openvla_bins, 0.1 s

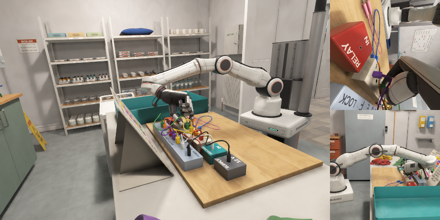R 99 65 835, 19 81 -56, 98 -15 12, 0, tips 20 53 175, 23 83 177, 10 63 90, -14 61 80, -31 59 73. Base. Camera 388, -6 -96 -29

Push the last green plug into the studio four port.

128 128 128 128 128 128 0 127 119 130 126 137 130 128 128 132 128 128 132 128 126 131 128 128 128
